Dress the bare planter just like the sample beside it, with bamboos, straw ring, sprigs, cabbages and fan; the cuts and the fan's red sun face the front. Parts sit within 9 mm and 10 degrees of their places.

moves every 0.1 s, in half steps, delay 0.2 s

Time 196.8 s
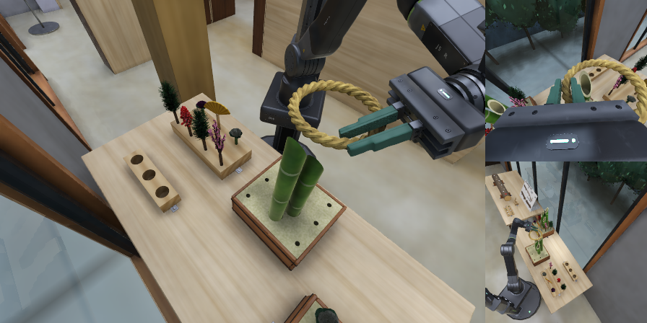C555 R534559299410542487486500599018e572517395

R494512504
R498504504
hold
hold
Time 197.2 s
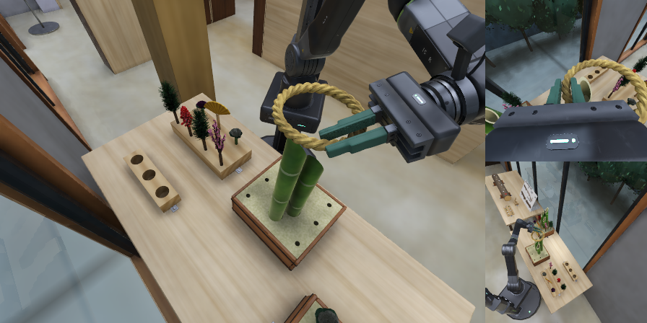C555 R531561300410542488487500599018e571517394

R498514504
R496534504
R496556504
R498570504
R500584502
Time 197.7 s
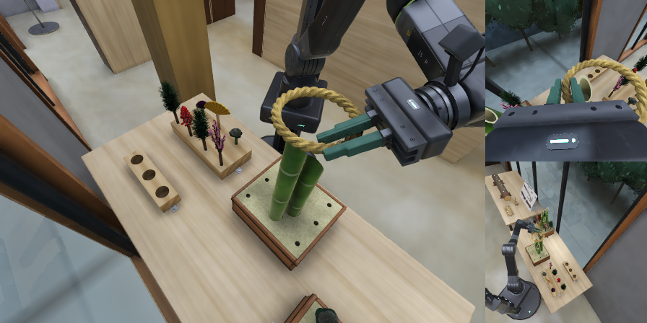C555 R530566300410542488487500599018e571518393

R500592502
R500596504
R498594504
R498594504
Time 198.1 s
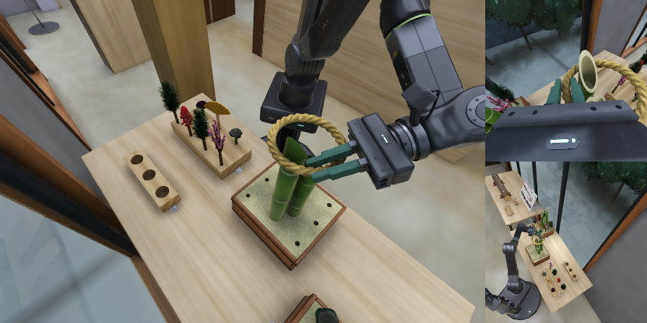C555 R530585300410542488487500599018e572522387

R498596502
R500596504
R500596504
R498596502
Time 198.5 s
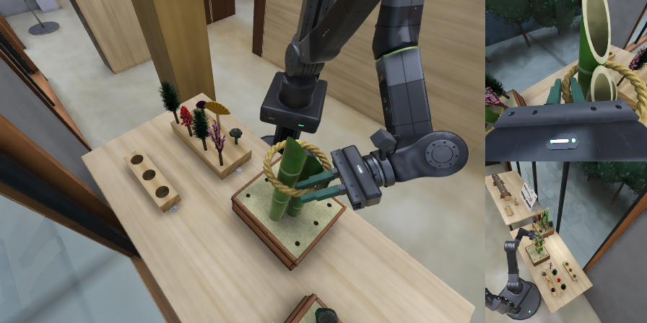C555 R530606300410542488487500599018e574528378

R498596502
R498596502
R500594504
R498592504
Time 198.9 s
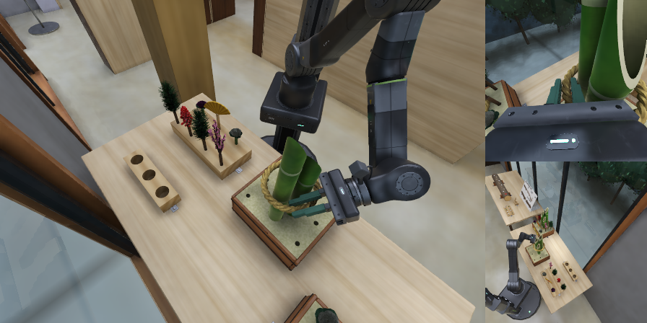C555 R530626300410542488487500599018e576538368

R498586502
R498570502
R500552502
R500536502
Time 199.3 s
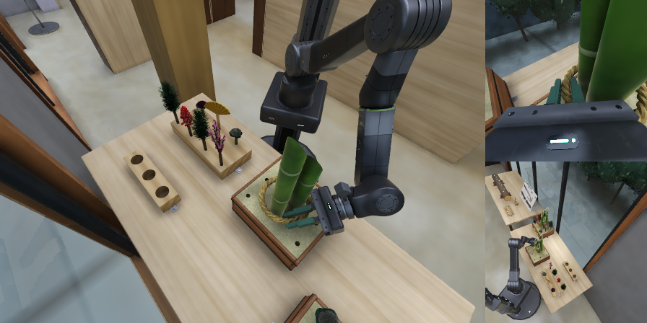C555 R530646300410542488487500599018e577549359

R498528502
R498514502
hold
hold
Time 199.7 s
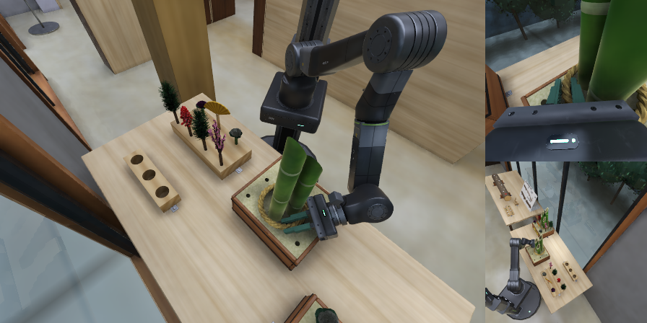C555 R530654300410542488487500599018e577553356

hold
hold
R500498502500500500510
R500498502500500500507
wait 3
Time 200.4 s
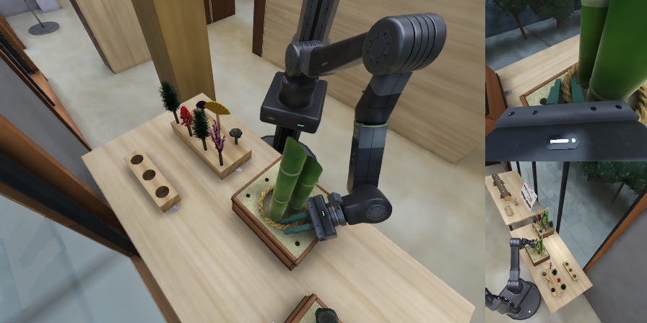C555 R530654300410542488487500599018e578553357

hold
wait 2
R516490505
R536480508
R561470513
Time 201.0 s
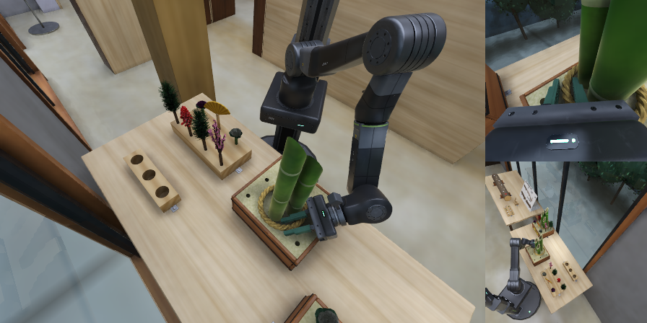C555 R531653300410542488487500599025e578553357

R573464519498504498500
R574462539496512490500
R565464561495520482500
R543470572493526478500
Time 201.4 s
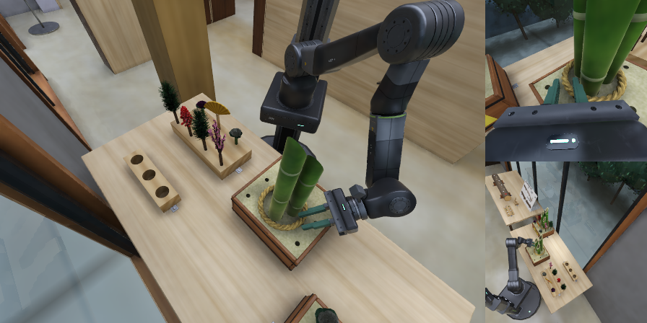C555 R546646304411544491490502600025e587548363

R522478575491530478500
R505484572491532478500
R499486570491534478500
R493486566491534480500
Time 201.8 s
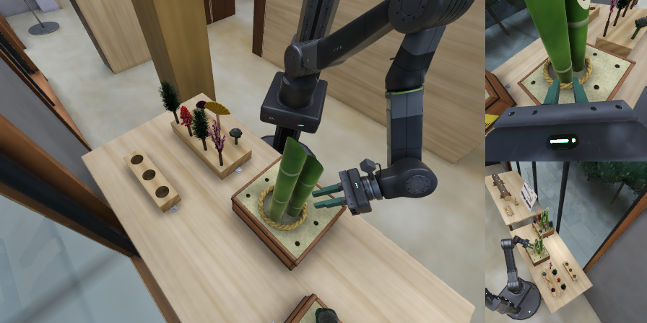C555 R552641319418558505511508599025e589537373

R487486563491534482500
R483488559489534482500
R481488557489536482500
R479488555489536484500
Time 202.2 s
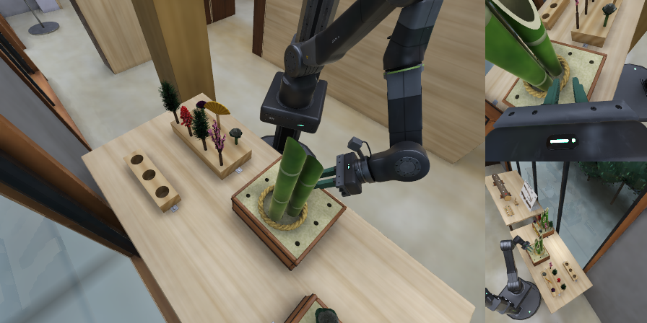C555 R550639332430569519536512593025e583529380

R476488553491536486500
R476488549489536488500
R476488547489536488500
R474488545489536488500
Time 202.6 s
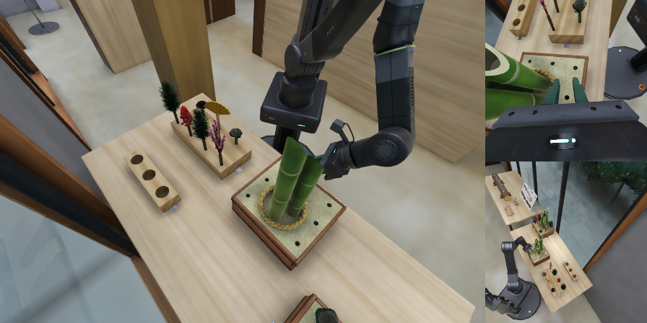C555 R546637343444577529560513579025e576523386

R472488543490536490503
R472488541490536490500
R472490539490536492500
R470490539492536492500
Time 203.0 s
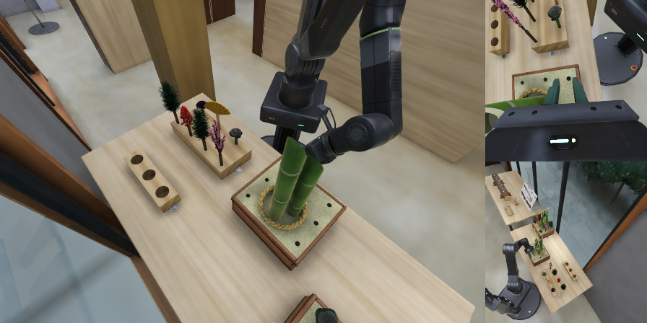C555 R540634352459584536580514559028e569517393

R470490537492538494500
R470490535492538494500
R470490535492538494500
R468490536492538496500
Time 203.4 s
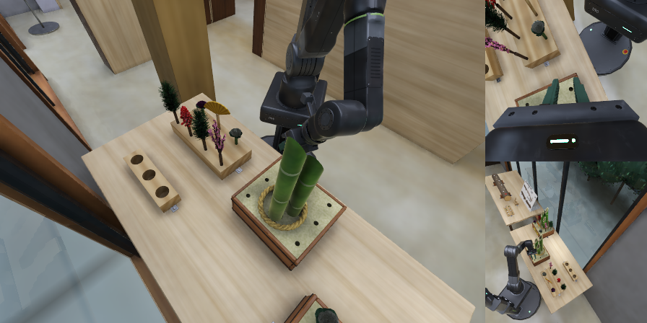C555 R534633360474588539593512534028e562514399

R468490534492536496500
R467490532492536496500
R467490532492538498500
R465492532492538498500
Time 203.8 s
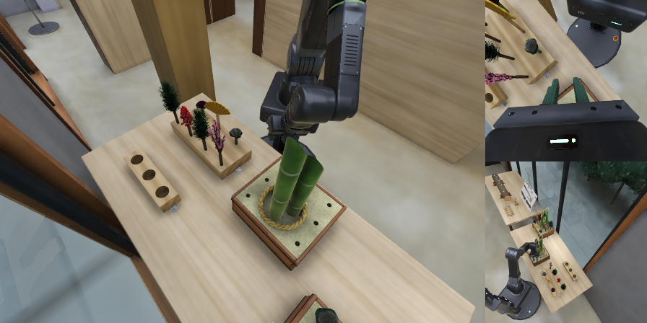C555 R527631367488591539599511506028e555511405

R465492532492538498503
R465492532494538498500
R467492530494538498500
R467494530494538498500
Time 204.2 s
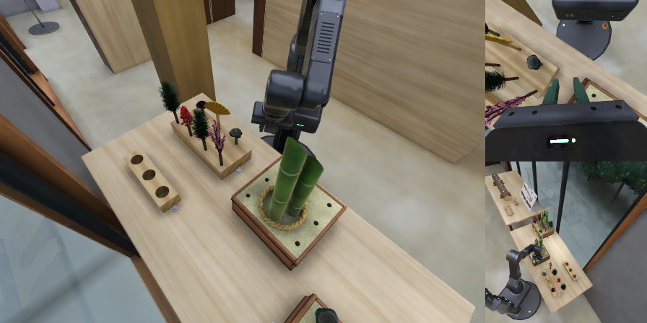C555 R519629373500593536597509477031e550509410

R465494532496538498500
R465494532496538498500
R465494530496538500500
R465494530496538500500
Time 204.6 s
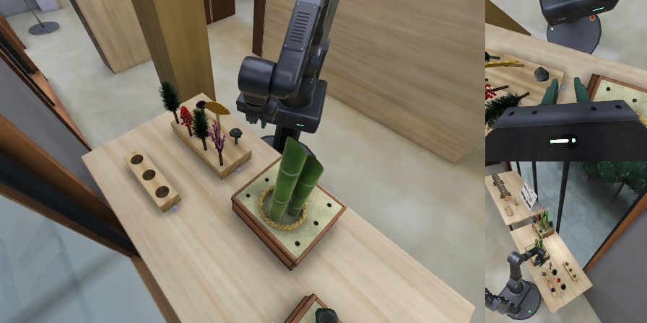C555 R512628379511595530587506450031e546508415

R467496528496536498500
R479498519498522500500
hold
R502498502500500500500
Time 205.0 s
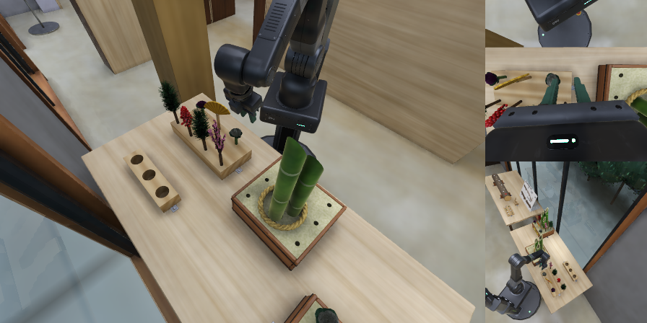C555 R505627385518595524572503431031e542508418

hold
hold
R487498513498516500500
R471498525496532500503
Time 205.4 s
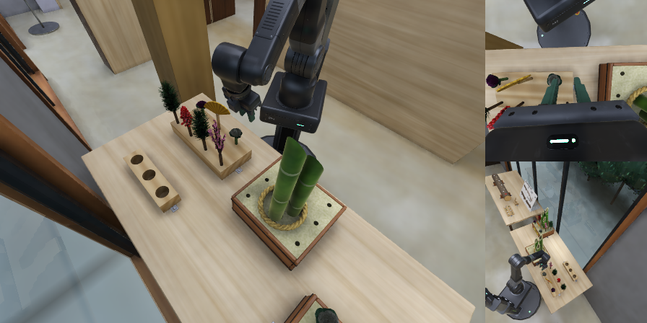C555 R506627385518595524572503431031e542508418

R463498532496538498500
R465498532498538498500
R465498532498538498500
R468498534496538498500
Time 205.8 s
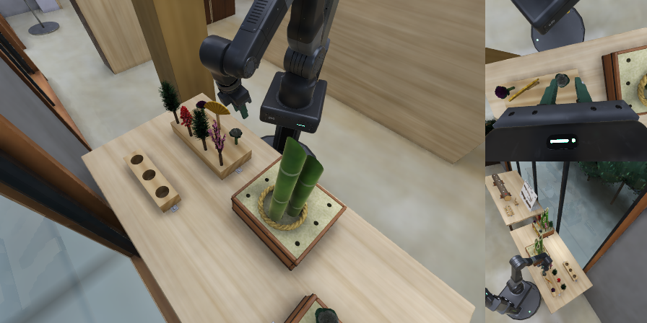C555 R499627391525596516552501415034e539508422

R468498534496538496500
R468500534498538496500
R465500532498538496500
R467500532498538496500
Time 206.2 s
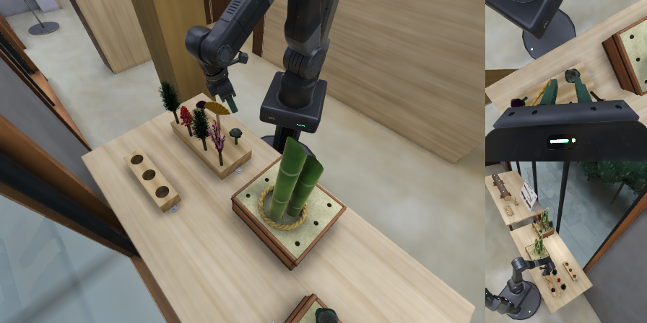C555 R491627398530595506526498404034e534508425

R468502534498538496500
R468504534496538496503
R467504532496538496500
R467504532496538496500
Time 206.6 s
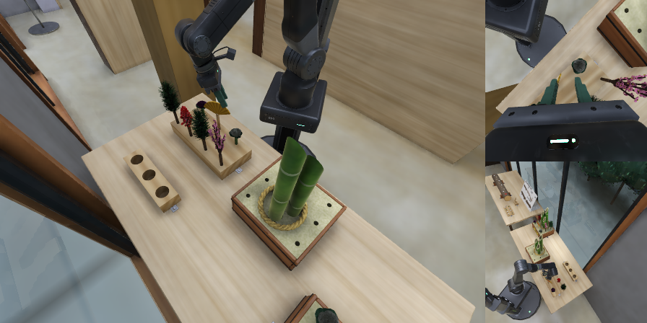C555 R484627404534594494498495400034e529509428

R467504532496538494500
R468506534496538494500
R468506534496538494500
R467508532494538494500
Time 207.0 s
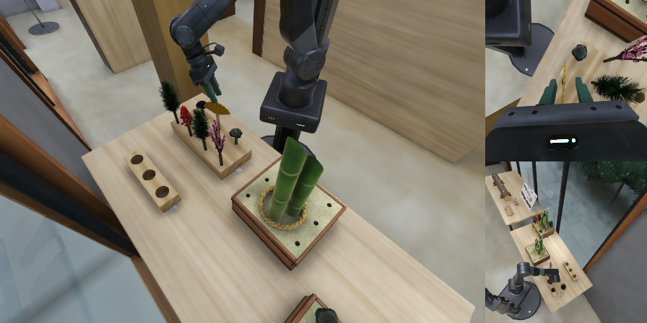C555 R476629411534592481470492405037e523510432

R467508532494536492500
R467508532494536492500
R467510530492538492500
R467512530492538492500
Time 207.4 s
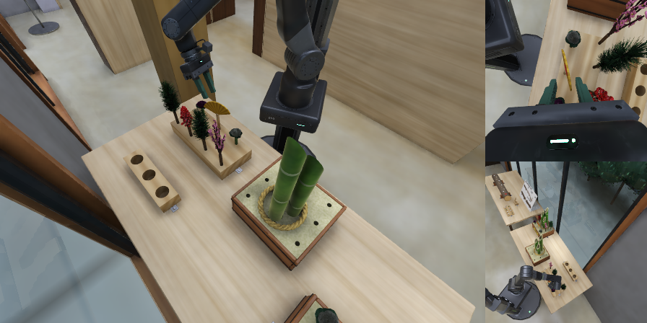C555 R469630418532589468444491418037e516512436

R465512530492536492500
R465514528490536492500
R465514528490536492500
R465516528490536492500
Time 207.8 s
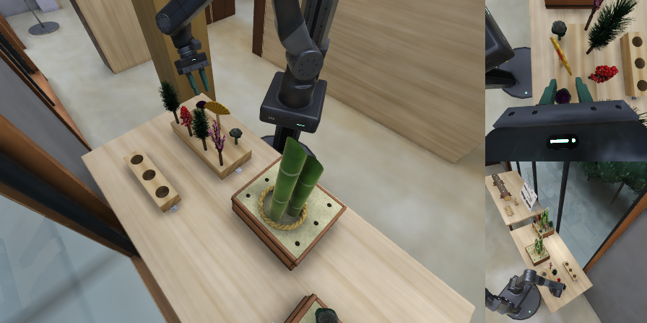C555 R461633424527584453423489437037e509515442

R463516526488536493500
R461518524488536493500
R461520522486534491500
R459522518486534493500
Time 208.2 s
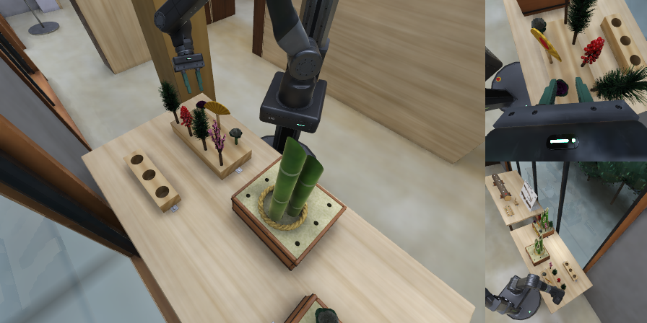C555 R453637430518578440409490460037e502519449

R459524516486534493500
R457524514484534493500
R456530510482534491500
R454534502482534491500
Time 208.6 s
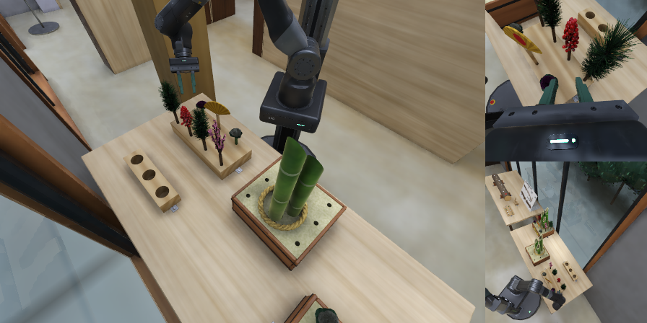C555 R444642434506570429401493485037e493526456

R453540488484532493500
R457544476486526495500
R471538471490518496500
R485528473
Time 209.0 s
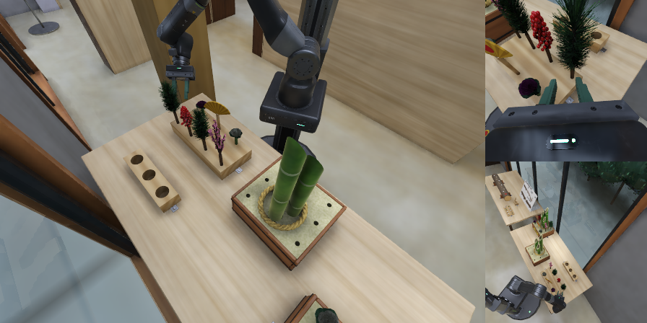C555 R434651432493561421400499508037e484535460

R497512482
R502504492
hold
hold
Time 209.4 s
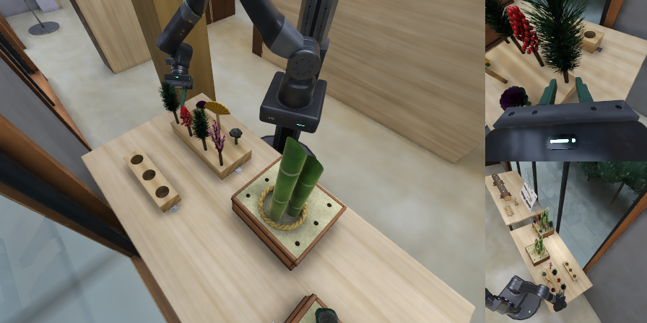C555 R432655428491559420401500512037e481537459

hold
hold
R502498498
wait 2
R502500498498502500500
hold
R502500498500500500500
R501506488
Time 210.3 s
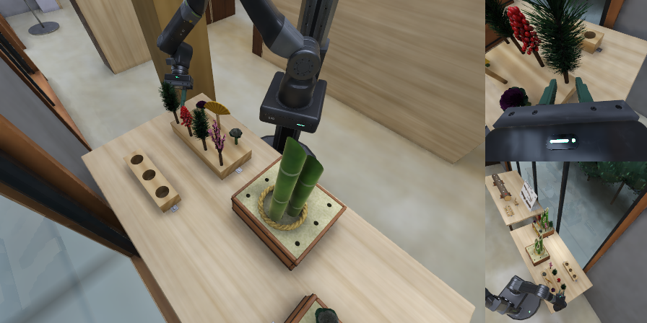C555 R432655428490559420401500512037e481538460

R499516474
R498526462
R498530458
R498526464
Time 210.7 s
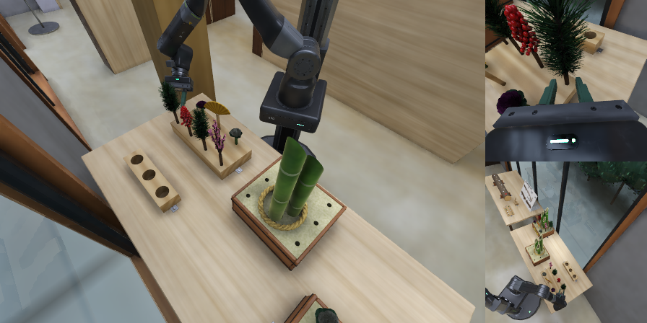C555 R431657424490559420401500512037e479539457

R499518474
R499508486
hold
hold
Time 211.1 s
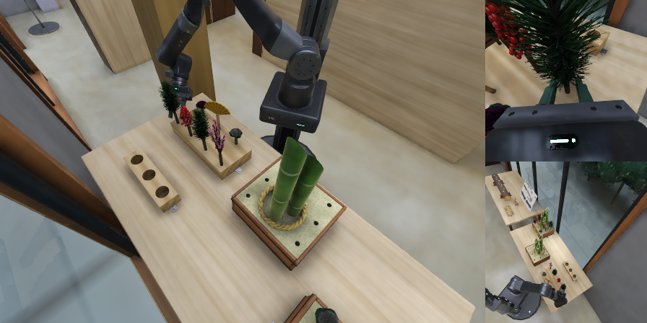C555 R431662417490559420401500512037e476542454

R502500500500500500463
hold
hold
hold
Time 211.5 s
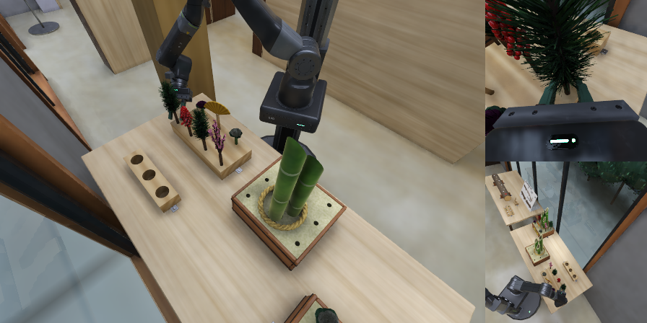C555 R431663417490559420401500512037e476543454

hold
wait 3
R502478500
R502456500
R502432500
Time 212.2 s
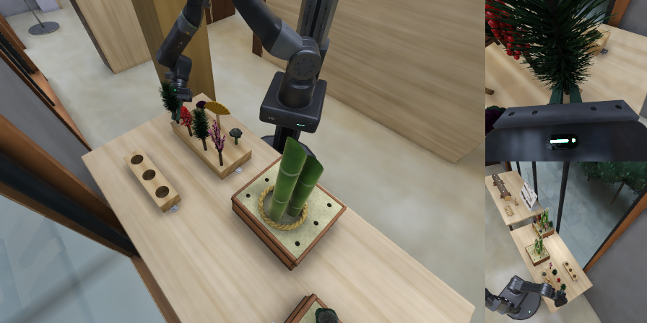C555 R431662417490559420401500512011e477541454

R502418494
R505412474500504500500
R508416448498510500500
R510426423496514502500
